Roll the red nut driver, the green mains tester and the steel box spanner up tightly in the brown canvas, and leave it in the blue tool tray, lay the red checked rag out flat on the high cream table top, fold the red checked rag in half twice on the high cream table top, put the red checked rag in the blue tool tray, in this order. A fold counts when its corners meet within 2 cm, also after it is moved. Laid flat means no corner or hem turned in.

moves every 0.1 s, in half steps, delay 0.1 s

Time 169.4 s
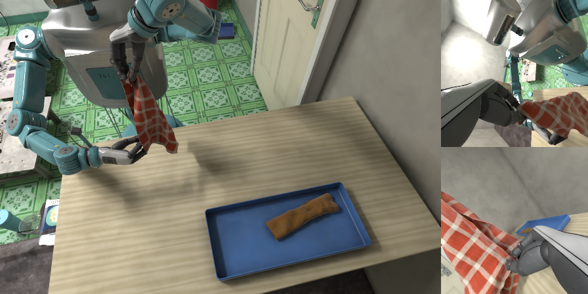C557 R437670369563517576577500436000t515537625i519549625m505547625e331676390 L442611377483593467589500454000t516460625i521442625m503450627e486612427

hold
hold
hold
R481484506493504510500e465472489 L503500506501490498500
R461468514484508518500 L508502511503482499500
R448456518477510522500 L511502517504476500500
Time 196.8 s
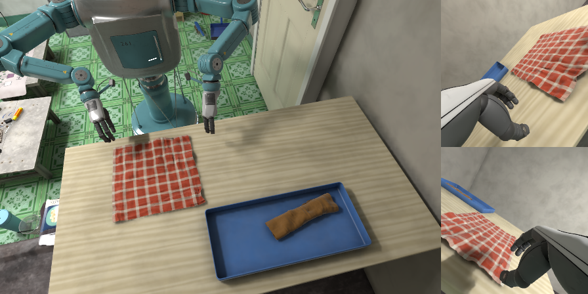C557 R395698395528591468520462410045t515517624i521577625m504577626e307642441 L486699406500600499496501600046t515484624i521423625m504423625e522638493

hold
R502506496510500503500t500495500i500504500m500504499 L478506500500496504500t500504500i500496500m500495500
R501514494520500504500t500492500i500507500m500507499 L453514500502492510500t500507500i500493500m500493500
R503518490529500506500 L432522500502488514500
R501522489532500508500m500504500 L425524501501486516500
R503522490534500509500e527472492 L419526503500484518500
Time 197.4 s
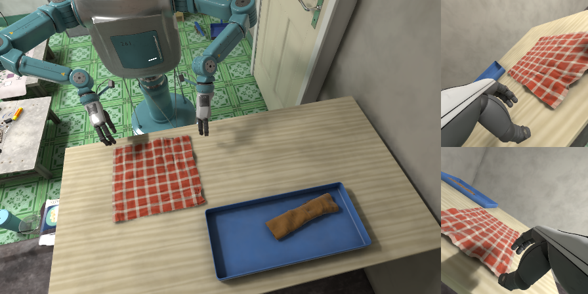C557 R395701394526594480521474406057t515511624i521583625m504583625e309640441 L478701406494600500491500600057t515489624i521417625m504417625e520639490

R503524490534500509500e530474491 L420524501501484516500
R503522490529500506500 L432526500502488514500
R502524492525500504500 L448528500502490513500
R503524495516500504500 L470528500503494508500e486510484
R501530498508500502500 L487528500503498504500
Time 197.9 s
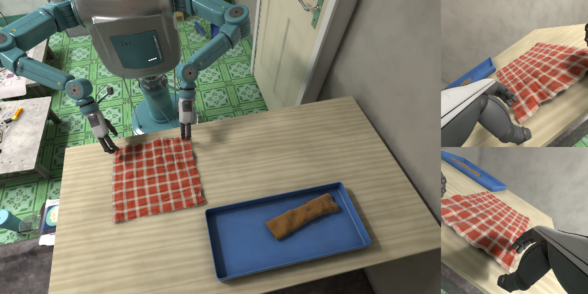C557 R396707393520598506522502402060t515509624i521584625m504584625e315636438 L459708406480598500479496598059t515490624i521416625m504416625e514644482

R498534499504500500500 L496530498504500502500
R499532502 L497530501504500502500
R497520514502500501500 L497520514
R495508527e491494504 L494508529
R491508534496500500500 L493508535496500498500
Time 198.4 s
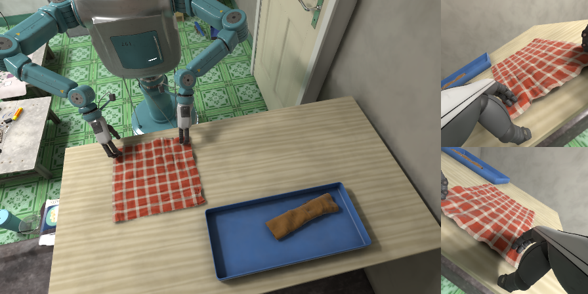C557 R396714394519598511522507403060t515509624i521584625m504585625e317640437 L457714407478598501478494597059t515490624i521416625m504415625e512647481

R491510534489500499500 L494510533490500497500
R490514531480500496500m500499501 L495514531480500494500
R493518530471500494500 L495518531471500494500
R493520530466500491500m499498501 L493518530465500493500
R493520530464500490500e477550509 L494520529465500493500e512542520
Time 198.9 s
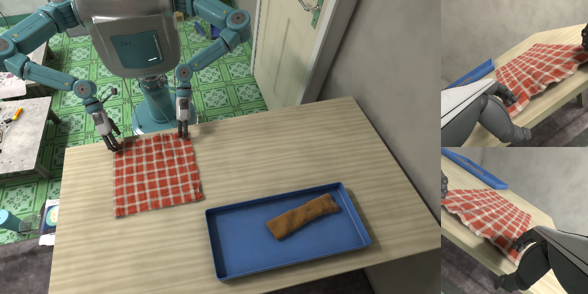C557 R394715401521598496522491403061t515509624i521584625m505587625e311643439 L455716414482597487478509597060t515490624i521416625m504414625e516651485

R494520529464500490500m499496500e485550508 L493520526465500493500m500503500e507542517
R493520526464500490500m500495500 L493518526465500493500m500504500
R494520524464500490500m500494500 L495518527463500492500
R494518524464500490500m500494500 L496518525463500492500m500504500
R495518522464500490500m500494500e505552507 L496518520463500492500m500504500
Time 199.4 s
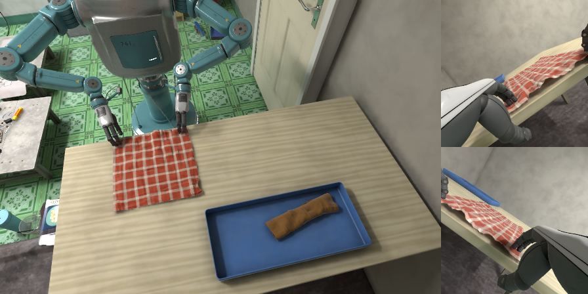C557 R393719406529589464520458412061t515509624i521584625m504587626e307656442 L454719420489589456480542589060t515491624i521416625m504415625e518663490

R495518522464500490500 L494516520463500492500
R497516519466500491500m500494499 L495516518466500491500e488542505
R497516519470500493500 L496514516470500493500e486534504
R498510512482500495500 L497510510481500497500
R499506506 L499506506
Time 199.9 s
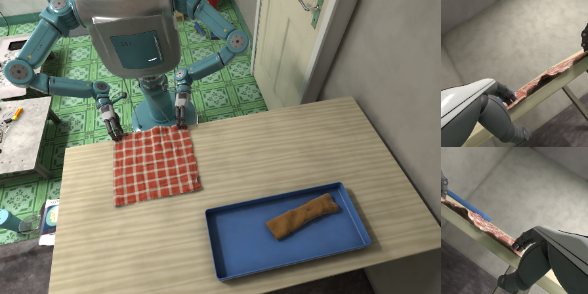C557 R392722410535572439516432429060t515509624i521584625m504584625e309669444 L453722423494572430484568571060t515491624i521416625m504416625e516674493

hold
R500504500500500500500
hold
hold
R499504506 L499504506
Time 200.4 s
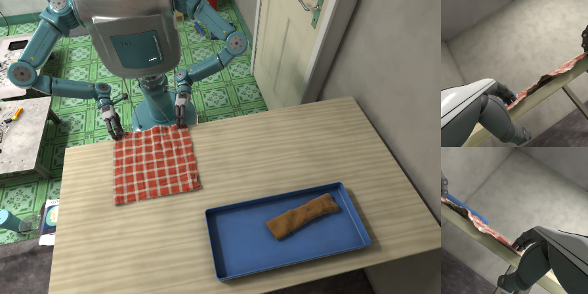C557 R392722410535569437516429431060t515509624i521584625m504584625e309670444 L453722424494569428484571569060t515491624i521416625m504416626e515676493

R498504508t500504500i500497500m500498500 Lt500497500i500503500m500505500
R502498492t500506500i500495500m500499500 L502496492t500495500i500506500m500501500
R507490470i500495500m500499500 L507490470t500495500m500501500
R508486459t500505500i500495500m500501500 L510488460t500495500i500505500
R508484463t500504500i500495500m500501500 L508486463t500496500i500505500m500499500e500482487
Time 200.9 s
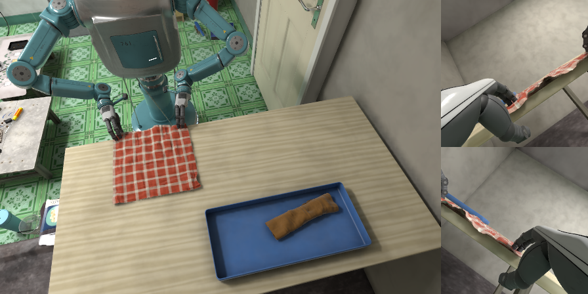C557 R392721409535569437516429431053t515514624i521580625m504584625e309670444 L454721422495569428484570569053t515487624i521421625m504417626e516675493

R505478478t500504500i500495500e504482493 L505478478498500499500t500496500i500505500
R503474490t500503500i500495500e501480494 L502472492t500496500i500504500
R502472501t500503500i500496500 L500472500t500496500i500504500
R497476505t500503500i500496500 L500476504t500496500i500504500
R497480505t500503500i500496500 L498482504t500496500i500504500
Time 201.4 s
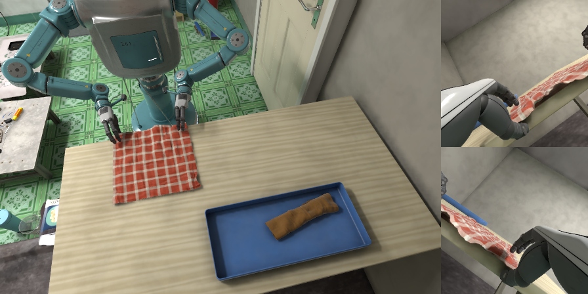C557 R393716404535569437516430431045t516519624i521572625m504585625e309665443 L455716417495569428485571569044t515481624i521428625m504416626e516671491

R498488504t500503500i500496500 L500488504t500496500i500504500
R500496504t499503500i500496500 L500494504t500496500i500504500
R500500504t499503500i500496500 L500498504t500496500i500504500
R500502504t500503500i500496500 L500502504t500496500i500504500
R500504504t500503500i500496500 L499506506t500496500i500504500
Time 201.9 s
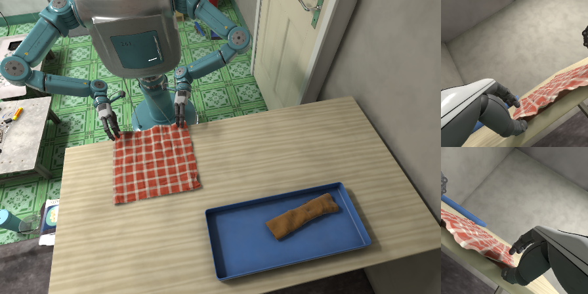C557 R393713405535569437516429431037t515524624i521565625m504585625e308664443 L454713419495569428485571569034t515475624i521435625m504416626e517670492

R499506506t500503500i500496500 Lt500496500i500504500
R499506506t500503500i500496500 L498506504t500496500i500504500
R498504504t500503500i500496500 L498504504t500496500i500504500
R498504504t500503500i500495500 L499506506t500497500i500504500
R500504504t500503500i500495500 L499504506t500497500i500505500
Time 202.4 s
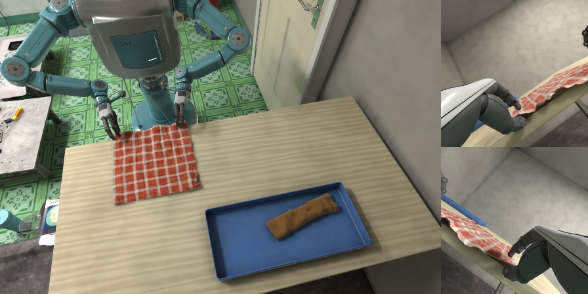C557 R393714406535569437516430431030t515527624i521560625m504585625e308665443 L454714420495569428485571569026t516469624i521440625m504416626e517671492

R499506506t500503500i500495500 L500506504t499496500i500505500
Rt500503500i500495500 L498506504i500505500
R498504504t500503500i500495500 L498506504t500496500i500505500
R498504504t500503500i500495499 Lt500496500i500505500
R499500502502500501500t500503500i500494499 L500500500502500501500t500496500i500505499
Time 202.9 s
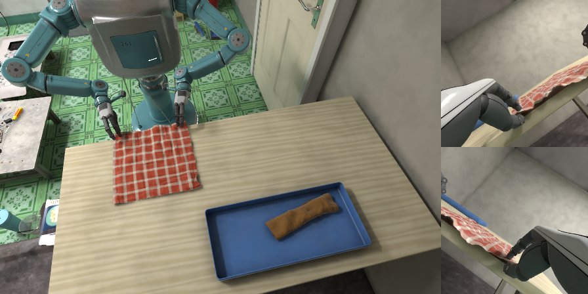C557 R393715407535569437516429431022t515532624i521553626m504585625e308666444 L454715421495569428485571569018t515464625i521447626m504416626e517672493

R503486495512500504500t500503500 L503486495512500502500t500496500i500505499
R505470487522500505500t500503500e493456492 L504470488522500505500t500495500e513456493
R504460484529500506500t500504500e490440493 L504460484529500506500t500494500
R503460481530500507500e494438495 L502460483530500507500t500491499
R505466482532500508500t499505499 L502464483532500508500
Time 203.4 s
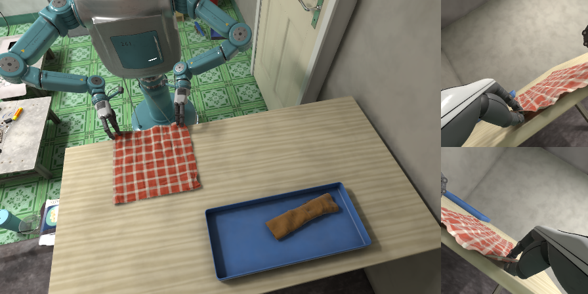C557 R393711406533578447518440422017t516534625i521549625m504585625e306659443 L454711419493578438483561578014t515462626i522449626m504416626e519665492

R504472484532500508500t500506499 L504472484533500506500t501493497i499505498m500502499
R504476484532500508500 L505476482535500507500t502488495i498510496m500504499
R502478483535500507500 L504478484535500507500t503483493i498513495m500506499
R503480481535500507500i499496498m500498500 L504480484534500509500t504482493i498514495
R505480482534500509500t501510497i499492497m500496500e516446495 L503480481534500509500t504484494e491452486
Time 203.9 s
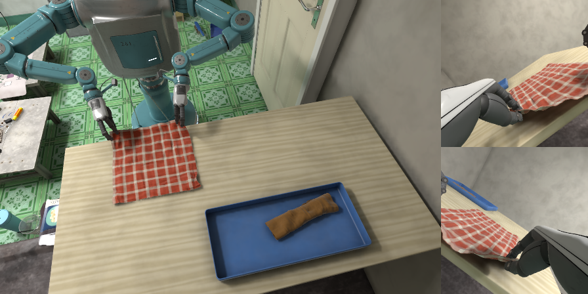C557 R394704402528592472521466408016t515536625i521549625m504585625e306645442 L455704416487592463480534592008t512458624i521449626m504420625e520652490

R505480482532500508500t502516494i498488495m500494499e521448495 L505482482532500508500e488454485
R504482484529502506500t502518493m500495499 L504482484529500506500m500501500
R502488492519502503500t502517494i499489495 L502490492519500503500
R501496498508500502500
Lt506485494
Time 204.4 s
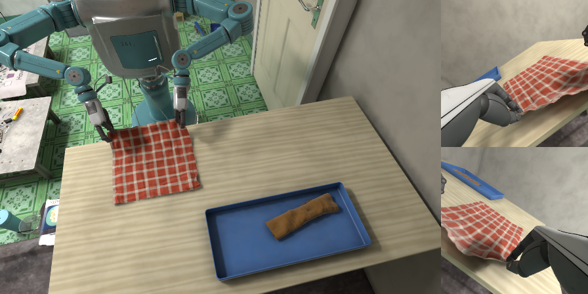C557 R395700399522597496521491403009t512539624i519547624m504578624e309635441 L456700413482597487479509597004t510456624i520451625m504422624e517642486

Rm500499500
hold
B504500500
B514500500
B528500500
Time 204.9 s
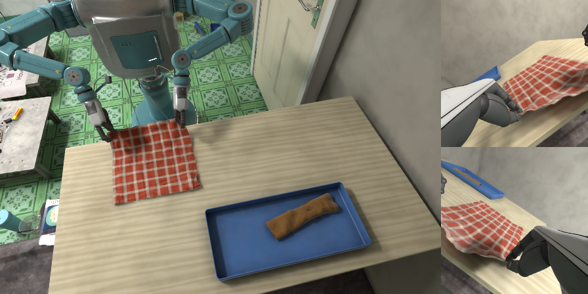C557 R395699398522597496522491403008t512540624i520548625m504577624e310635440 L456699412482597487479509597004t510456623i520451625m504423624e517642486

B541500500
B551500500
B557500500
B560500500
B559500500
